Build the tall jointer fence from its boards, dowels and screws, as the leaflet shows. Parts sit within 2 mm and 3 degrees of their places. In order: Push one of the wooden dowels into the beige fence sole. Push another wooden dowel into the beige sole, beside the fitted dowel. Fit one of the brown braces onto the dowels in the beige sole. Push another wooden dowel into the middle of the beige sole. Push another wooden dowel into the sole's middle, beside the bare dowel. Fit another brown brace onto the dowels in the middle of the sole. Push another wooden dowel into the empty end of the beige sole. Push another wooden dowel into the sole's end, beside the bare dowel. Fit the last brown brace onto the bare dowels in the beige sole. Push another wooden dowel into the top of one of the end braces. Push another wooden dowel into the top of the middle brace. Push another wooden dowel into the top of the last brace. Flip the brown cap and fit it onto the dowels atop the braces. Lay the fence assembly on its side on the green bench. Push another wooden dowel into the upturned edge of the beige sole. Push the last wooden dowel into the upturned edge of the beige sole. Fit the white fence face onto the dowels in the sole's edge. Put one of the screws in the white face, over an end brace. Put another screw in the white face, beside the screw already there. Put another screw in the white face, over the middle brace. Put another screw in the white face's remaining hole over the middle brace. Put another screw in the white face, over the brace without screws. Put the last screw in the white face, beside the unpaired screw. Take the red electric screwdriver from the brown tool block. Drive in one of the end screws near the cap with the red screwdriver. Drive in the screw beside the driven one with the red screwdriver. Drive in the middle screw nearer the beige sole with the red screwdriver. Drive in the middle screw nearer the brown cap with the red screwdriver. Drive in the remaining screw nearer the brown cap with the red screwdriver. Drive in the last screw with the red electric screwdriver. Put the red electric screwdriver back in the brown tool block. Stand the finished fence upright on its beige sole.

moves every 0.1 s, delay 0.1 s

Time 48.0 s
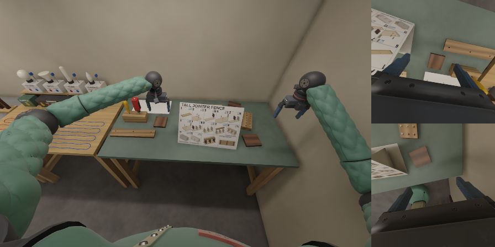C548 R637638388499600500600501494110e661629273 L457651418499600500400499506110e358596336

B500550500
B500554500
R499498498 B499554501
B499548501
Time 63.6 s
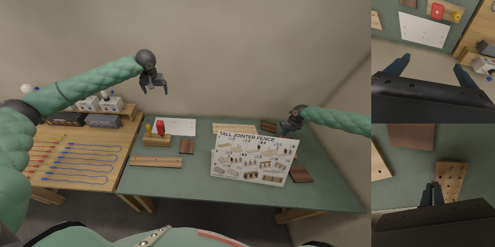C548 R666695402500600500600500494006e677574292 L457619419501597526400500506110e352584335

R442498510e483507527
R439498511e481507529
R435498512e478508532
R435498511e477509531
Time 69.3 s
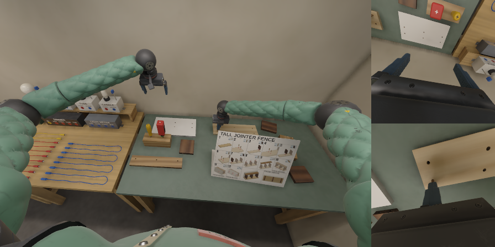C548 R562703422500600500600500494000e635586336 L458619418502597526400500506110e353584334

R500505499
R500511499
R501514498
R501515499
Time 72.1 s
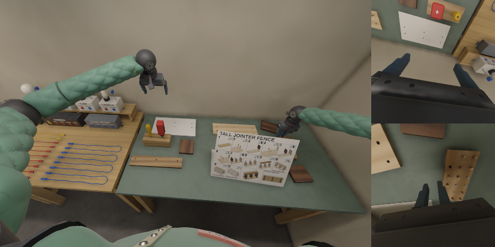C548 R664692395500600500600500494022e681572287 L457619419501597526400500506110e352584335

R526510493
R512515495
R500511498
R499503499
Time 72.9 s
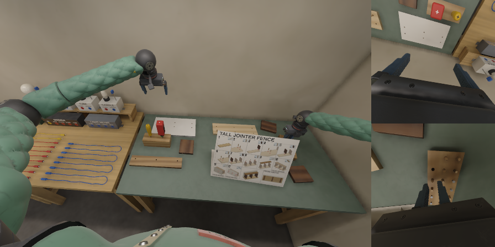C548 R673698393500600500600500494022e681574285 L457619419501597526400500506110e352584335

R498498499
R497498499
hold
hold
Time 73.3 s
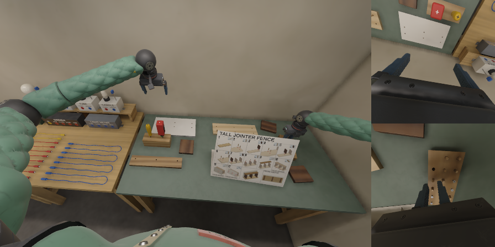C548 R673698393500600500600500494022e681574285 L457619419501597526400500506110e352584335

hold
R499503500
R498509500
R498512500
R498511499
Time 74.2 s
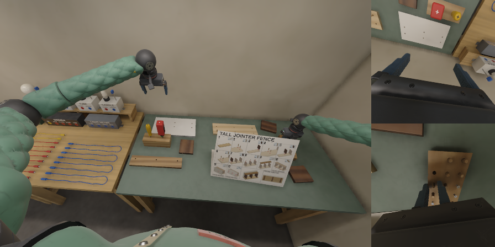C548 R672705393500600500600500494022e679578287 L457619419501597526400500506110e352584335

hold
R499498499500500500478
hold
hold
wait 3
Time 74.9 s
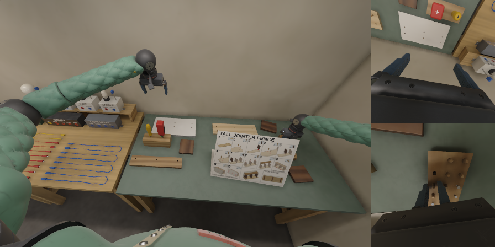C548 R672705393500600500600500494022e679578287 L457619419501597526400500506110e352584335

hold
hold
hold
hold
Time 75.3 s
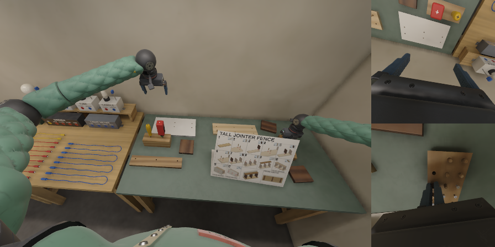C548 R672705393500600500600500494006e679578287 L457619419501597526400500506110e352584335

hold
hold
hold
R499490499
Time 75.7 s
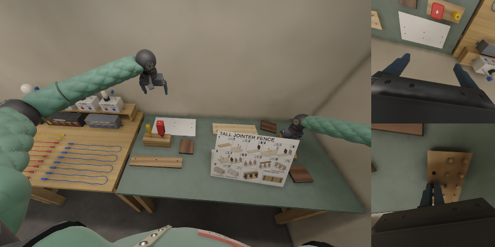C548 R672705393500600500600500494006e679578287 L457619419501597526400500506110e352584335

R499481499e498494507
R499476499e500492503
R497476500e499495505
R489482502
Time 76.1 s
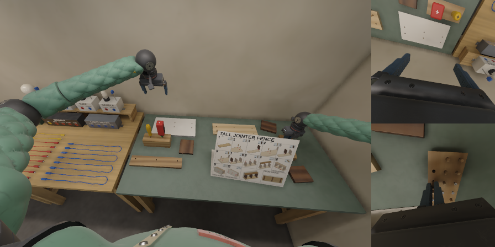C548 R672700393500600500600500494006e681575286 L457619419501597526400500506110e352584335

R478486507
R464493512
R452497517e483507531
R441498521e478507539
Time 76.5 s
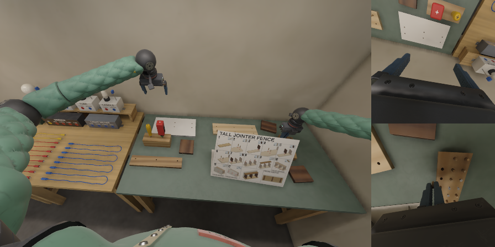C548 R664695397500600500600500494006e680573288 L457619419501597526400500506110e352584335

R436498523e475508541
R432497524e472511542
R433498524e469513543
R432498524e466512544
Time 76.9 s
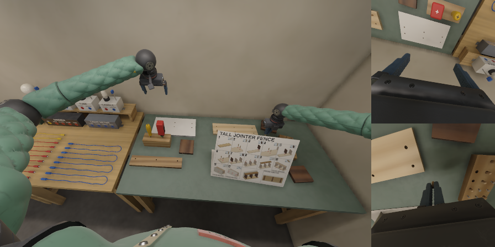C548 R639695406500600500600500494006e673575300 L457619419501597525400500506110e352584334

R432499524e463513544
R434498523500500500500e461512543
R434498523e458513543
R432498524e454513544
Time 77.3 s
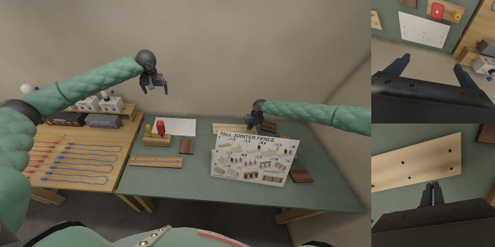C548 R612695416500600500600500494006e661578315 L458619419501597526400500506110e352584334

R434498524e453513541
R432498524e449514540
R437498523e448514537
R441499521e448514534
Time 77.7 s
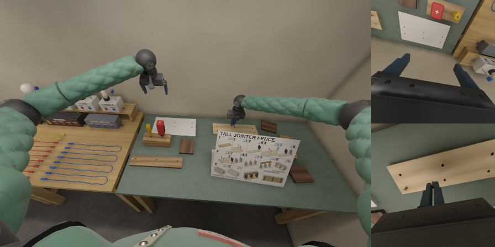C548 R584695427500600500600500494006e645581330 L458619419501597525400500506110e353584334

R451502517e452514529
R468509511e462517519
R483514505
R496511500
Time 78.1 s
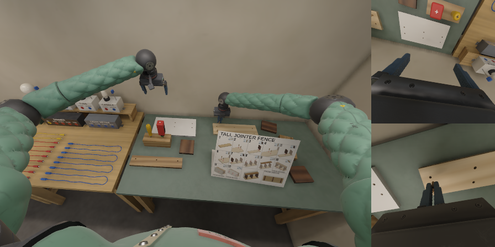C548 R564697434500600500600500494006e630584340 L458619418502597525400500506110e353584334

hold
R502498499
hold
hold
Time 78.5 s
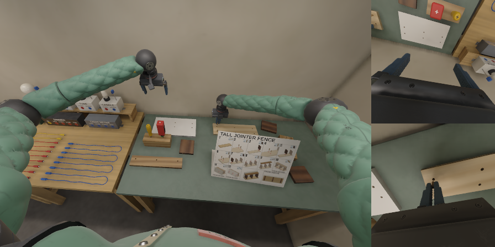C548 R562700435500600500600500494006e627586341 L458619418502597526400500506110e353584334

hold
R501499499
R503499499
hold
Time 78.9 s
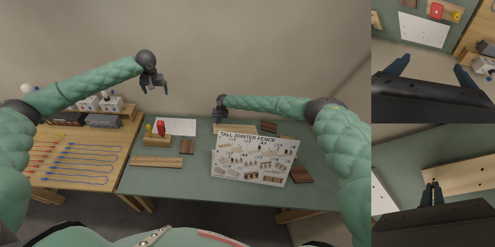C548 R562700435500600500600500494006e628586341 L458619418502597526400500506110e353584334

hold
hold
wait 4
R500504498
R499510497
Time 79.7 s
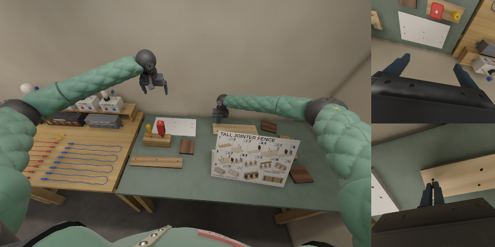C548 R563700435500600500600500494006e627587341 L458619418502597526400500506110e353584334

R500511497
R501508498
R501507499
R500506499
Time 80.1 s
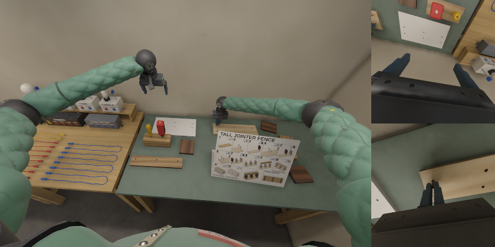C548 R562705434500600500600500494006e626589340 L458619418502597526400500506110e353584334

R500504499
R500502498
hold
hold
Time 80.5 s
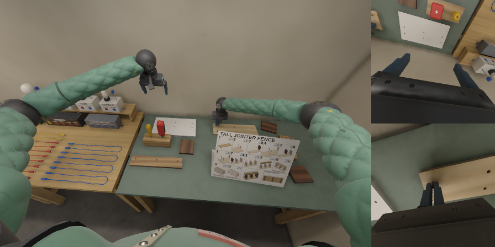C548 R562706435500600500600500494006e626591341 L458619419502597526400500506110e353584334

R500504498
R500506498500500500510
R500506498500500500507
hold
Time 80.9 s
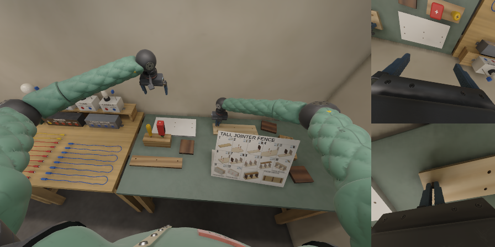C548 R562708435500600500600500494015e625592341 L458619419502597526400500506110e353584334

hold
R501496498
R501492498
R501487498e493498505
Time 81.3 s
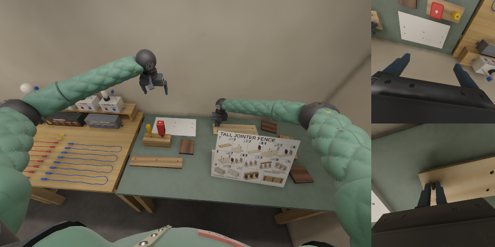C548 R562707434500600500600500494013e625591340 L458619418502597526400500506110e353584334

R501485499e493495506
R500487499e493500504
R500492499e491504504
R501497498
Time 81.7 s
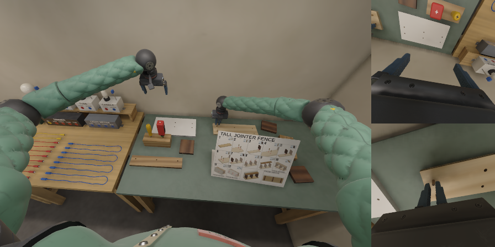C548 R562703434500600500600500494013e627588341 L458619418502597526400500506110e353584334

hold
R501499498500500500487
hold
hold
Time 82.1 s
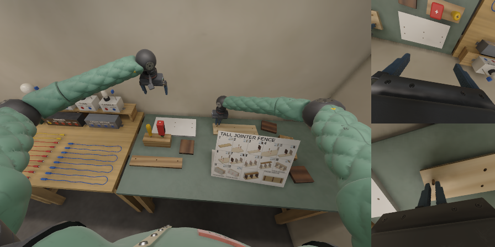C548 R562703434500600500600500494001e627588341 L458619418502597526400500506110e353584334

hold
R501499499
R501503499
R501507499
R500509499
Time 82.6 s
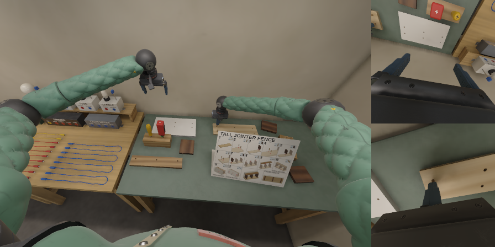C548 R562703434500600500600500494000e627588341 L458619418502597526400500506110e353584334

R500510499
R500514499
R501515499
R501514499
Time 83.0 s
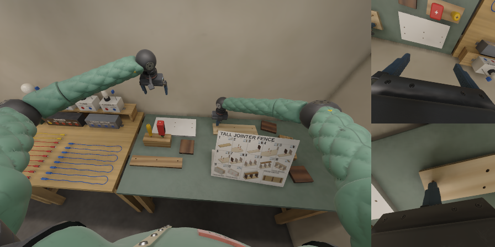C548 R562706435500600500600500494000e625590342 L458619419502597526400500506110e353584335

hold
hold
R501503499
R503492499500499500512
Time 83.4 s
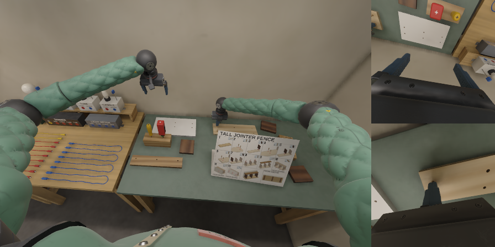C548 R563706436500600500600500494000e625591343 L458619420502597526400500506110e354584336

R517483498502495501500e511492497
R534477497503490502528e523487490
R553480495505485503500e532490482
R563487494505482503520e532498478
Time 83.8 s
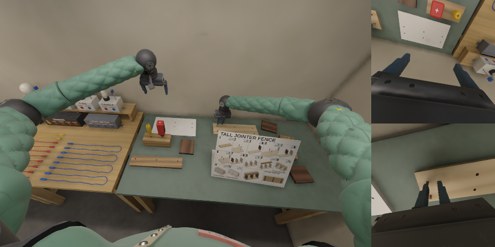C548 R569701433499600501600501501032e632586337 L458619418502597525400500506110e353584333

R570491495505481503500e530502477
R568494497505480504519e526503478
R569496498505480504500
R567496498505480503520
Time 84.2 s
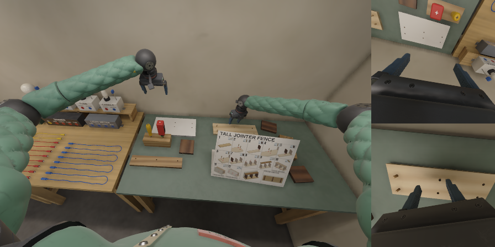C548 R596697433493599508596505528071e649583327 L458618419502597526400500506110e352584335

R566494496505480503500e518507479
R567492495506480503519e515506483
R567492495506480503500e511508484
R567493495506480503500e507512487
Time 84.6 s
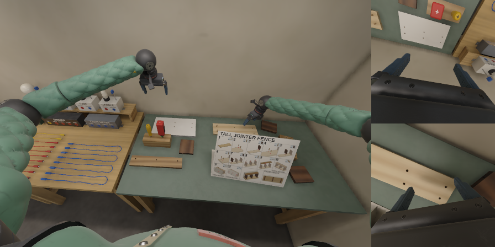C548 R624695432485598512583506555110e660583314 L458619419501597525400500506110e352584334

R566493496505480503500e501514493
R566494496505480503500e496514499
R565494496505480503500e491515504
R563494496506481502500e487517510
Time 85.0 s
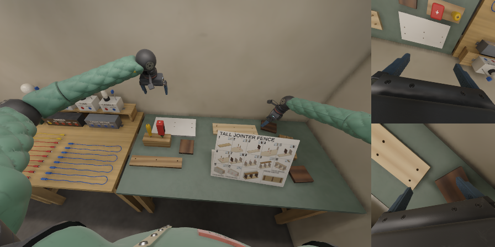C548 R656693431475596513561505579109e665587307 L457619419501597526400500506110e352584335

R557496495505482502500e480519517
R547500495504484502500e472520524
R529508496503490501500e469522527
R512514497e470521525
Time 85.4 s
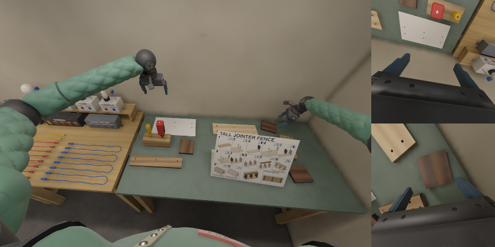C548 R679693430468594513540501592109e660592310 L457619419501597526400500506110e352584334

R501511498
hold
hold
hold
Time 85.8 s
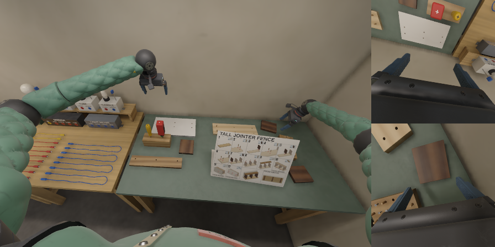C548 R681698429468594513539501592109e658594311 L457619419501597525400500506110e352584334

hold
hold
hold
R494499501499500497500
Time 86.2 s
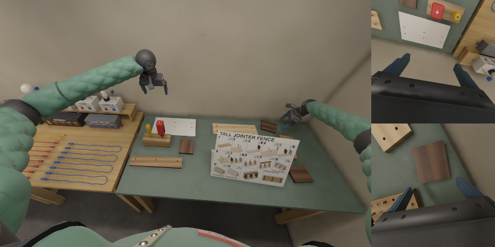C548 R681698429468594513539500592109e658594311 L457619419501597526400500506110e352584334

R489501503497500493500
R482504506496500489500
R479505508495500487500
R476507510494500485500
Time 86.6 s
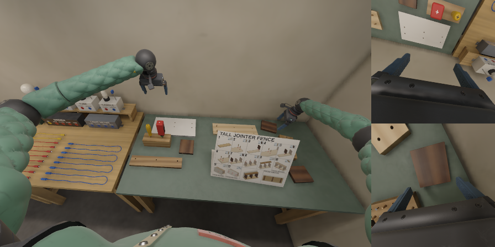C548 R676700432479597509539500592109e657593313 L457619419501597526400500506110e352584334

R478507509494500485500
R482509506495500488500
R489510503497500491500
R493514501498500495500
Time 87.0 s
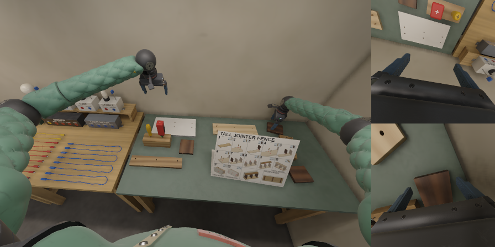C548 R669704435497600501539500592109e651592320 L458619419501597525400500506110e352584334

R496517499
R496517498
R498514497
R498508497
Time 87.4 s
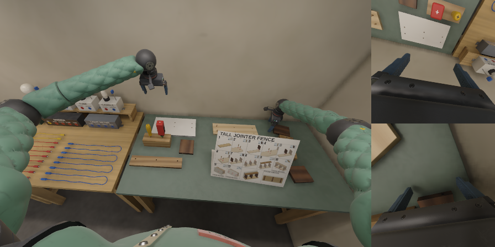C548 R667712436500600500539500592109e645597324 L458619418501597526400500506110e352584334

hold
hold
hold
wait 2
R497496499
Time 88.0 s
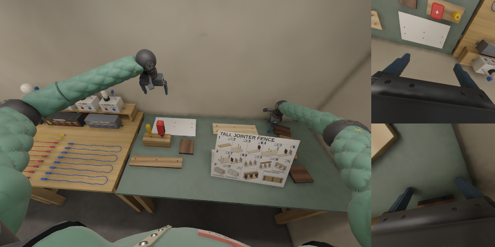C548 R667714436500600500539500592109e643599325 L458619419501597526400500506110e352584334

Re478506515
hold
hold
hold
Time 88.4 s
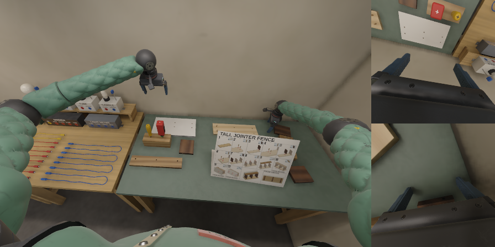C548 R667714436500600500539500592109e643598325 L458619419501597526400500506110e352584334

hold
R499487498
R499475498
R505463497
R511458493
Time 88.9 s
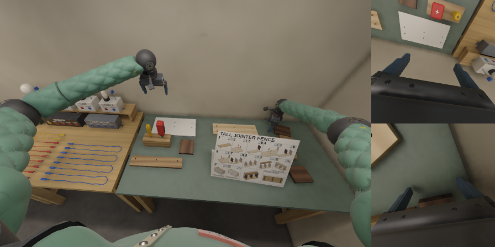C548 R667710436500600500539500592109e646594323 L458619418501597525400500506110e352584334

R528461485500499500500
R543469479e512490491
R546482477500499500500e506497495
R538492482e497505502
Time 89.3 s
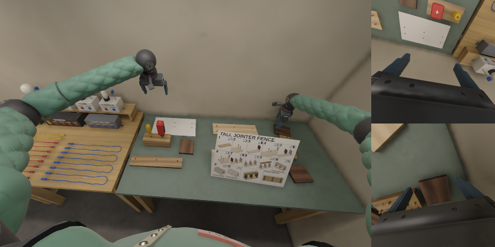C548 R681694430500600500538500592109e660584315 L458619419501597526400500506110e352584334

R520506489
R508513494
R499510498
hold
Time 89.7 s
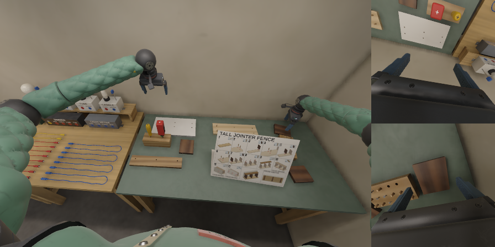C548 R688697427500600500538500593109e658587314 L457619419501597525400500506110e352584334

hold
hold
R499497498
hold
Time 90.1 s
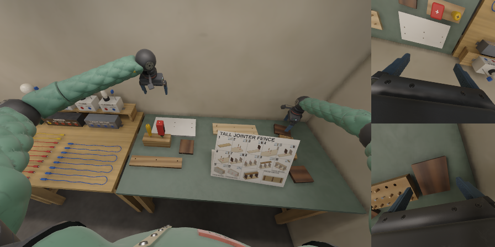C548 R689698426500600500538500593109e659587314 L457619419501597526400500506110e352584334

hold
hold
hold
hold
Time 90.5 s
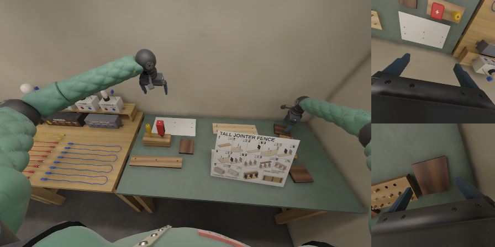C548 R689698426500600500538500593109e659587314 L457619419501597525400500506110e352584334

R498496498
hold
R498497498
hold
hold
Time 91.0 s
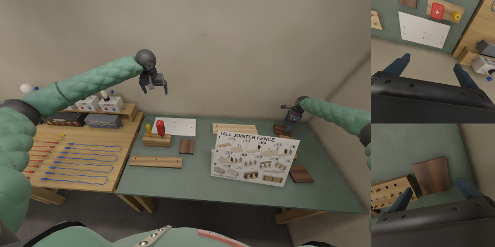C548 R688698426500600500538500593109e659587314 L457619419501597526400500506110e352584334

R500505497500499500496
R501513496
R500518496500499500500
R499517497
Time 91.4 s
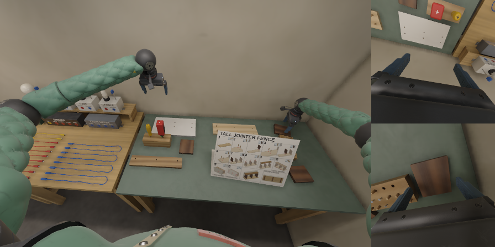C548 R689703426500600500537500593105e656591315 L457619419501597526400500506110e352584334

R499516497
R499515497
R498515497
R498511497
